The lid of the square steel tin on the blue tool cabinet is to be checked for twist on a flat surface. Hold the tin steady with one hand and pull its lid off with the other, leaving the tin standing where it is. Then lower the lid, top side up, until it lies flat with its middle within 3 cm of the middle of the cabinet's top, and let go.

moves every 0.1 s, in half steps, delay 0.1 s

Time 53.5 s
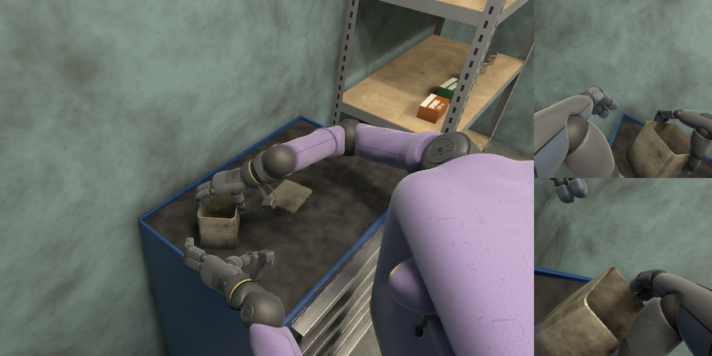C540 R479676430479596518402479494082t517491604i526592606m507592606e562655477 L485667389508542591599504489083t517528593i526391595m507391595e536653278

R487496528502462499500
R489496527502462499500
R487496526500462500500
R489496527500462500500
R489496527500462500500t499516502m500488503
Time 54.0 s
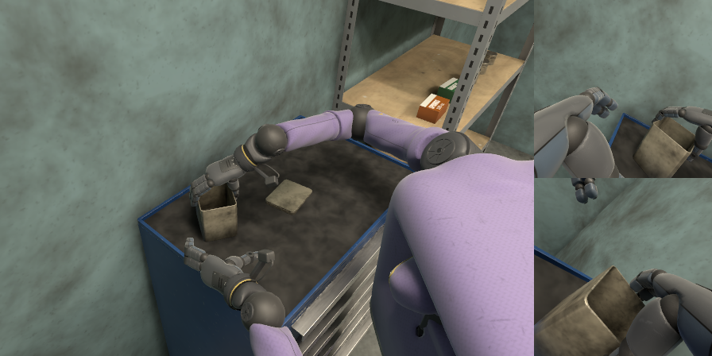C540 R475676437474596510410480460082t518492604i526593605m507593605e569648483 L485667390508542591599504489083t517528593i526391595m507391595e536653278

R489496527500462500500
R489494527501460502500
R489494527501462502500
R486494527500462500500
R487494526500460500500t499514502m500486503
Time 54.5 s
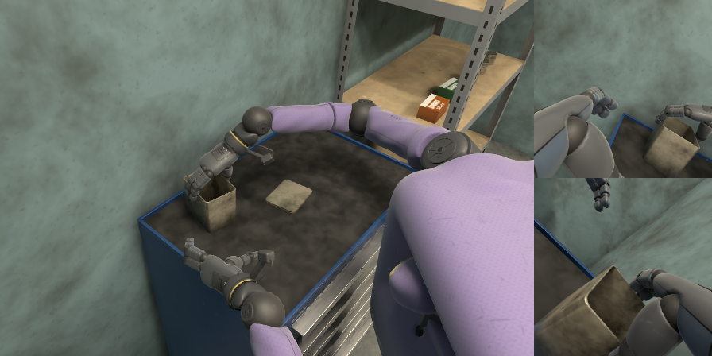C540 R471676445473596500429480432082t517492605i526594605m507593605e567646482 L485667390508542590599504489083t517528593i526391595m507391595e536653278

R489494524501460502500
R489494524501462502500
R490494523501466502500
R494494518501472502500
R496494514500480500500
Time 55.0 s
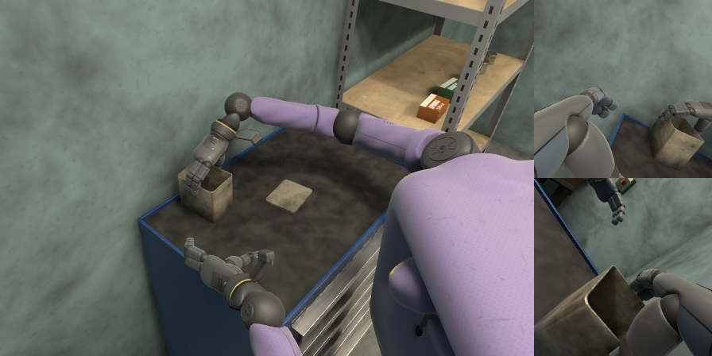C540 R467675452473596491455479413082t517492605i526593605m507593605e559649477 L485667389508542590599504489083t517528593i526391595m507391595e536653278

R498496507500486500500
R500498503
hold
hold
Rt498513502i500479503m500485503
Rt498510502i500484503m500489503
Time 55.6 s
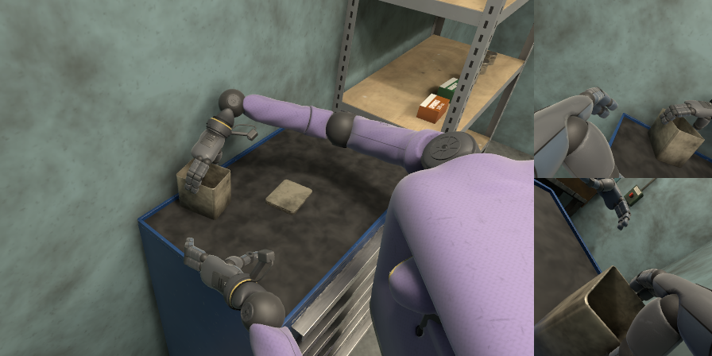C540 R466676453474596489460479411082t517492605i526593605m507593605e556649475 L485667389508542591599504489083t517528593i526391595m507391595e536653278

Rt500503501i500495501m500496501
Rt501500500i500501499m500501499
Rt501498500i500503498m500503498
Rt500497499i500504497m500504497
Rt500487494i500512491m500512491
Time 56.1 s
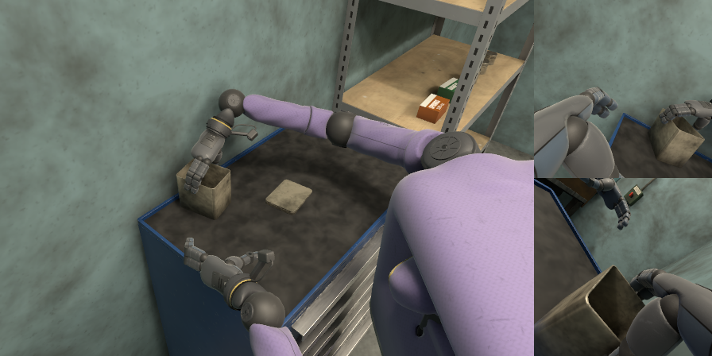C540 R466676453474596489460479411082t518488604i526597604m507597604e556649475 L485667389508542591599504489083t517528593i526391595m507391595e536653278

Rt499486491i500513490m500510493
Rt497490493i500508495m500503498
Rt498498498i500498502
Rt500502501m500496504
hold
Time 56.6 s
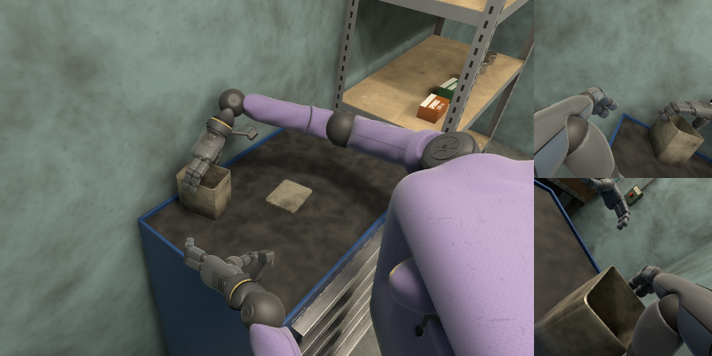C540 R466676453474596489460479411082t515476597i526605598m507605598e556649475 L485667389508542591599504489083t517528593i526391595m507391595e536653278

hold
Ri500499500
Rt501501500
R503496497
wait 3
R503492497t500496498i500506496m500506496
R506474498t500494496
R512450496
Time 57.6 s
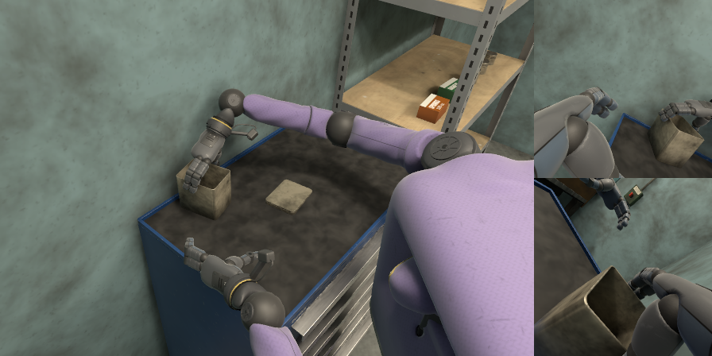C540 R467675453474596489460479411082t517476597i526606598m507606598e556649475 L485667390508542591599504489083t517528593i526391595m507391595e536653278

R524426491503498503500t500497497e513470516
R538410487505498509500i500500499m500500499
R557408485507500515500
R571418479509500518500
R569428478508500517500
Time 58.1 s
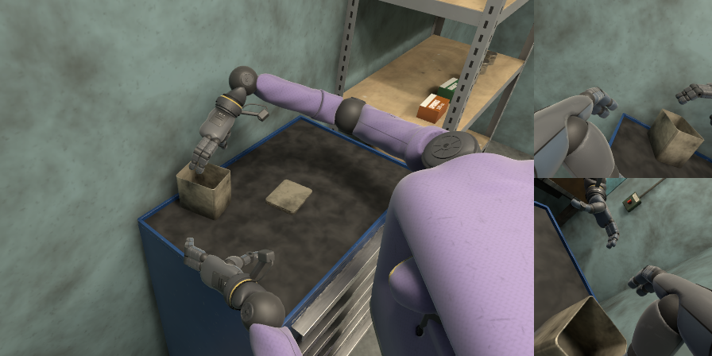C540 R476655451467594493462480410082t517472593i526609595m507609595e567640483 L485667389508542591599504489083t517528593i526391595m507391595e536653278

R559440481506500513500
R543456486503500510500
R530468489502500509500
R516482495
R507492497501500502500
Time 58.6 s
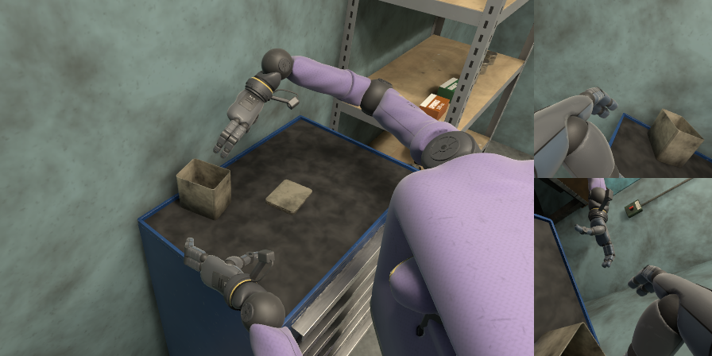C540 R487642447457590498464480409082t517472593i526609595m507609595e577632488 L485667389508542590599504489083t517528593i526391595m507391595e536653278

hold
hold
hold
hold
hold
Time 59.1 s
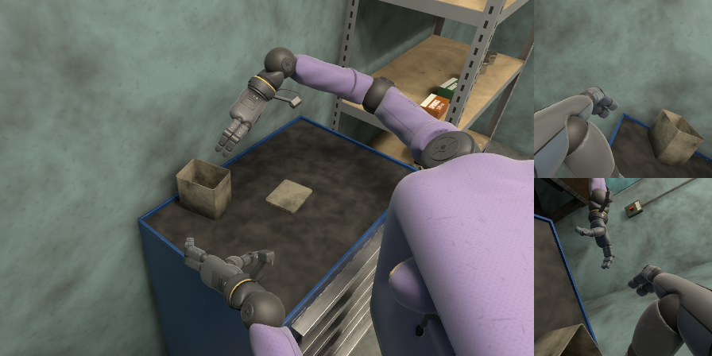C540 R487642447456590498464481409082t517472593i526609595m507609595e577632488 L485667390508542590599504489083t517528593i526391595m507391595e536653278

hold
hold
hold
hold
hold
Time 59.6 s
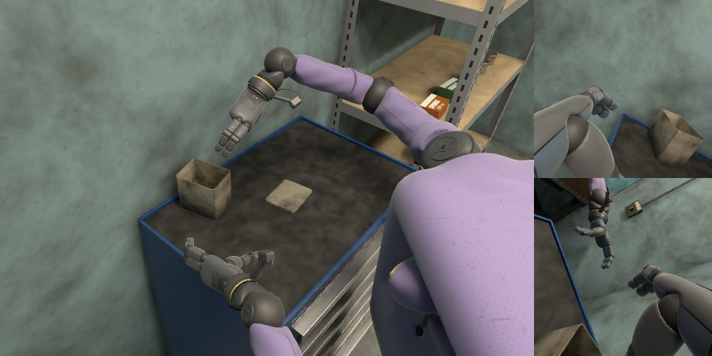C540 R487642447456590498464480409082t517472593i526609595m507609595e577632488 L485667390508542591599504489083t517528593i526391595m507391595e536653278

done
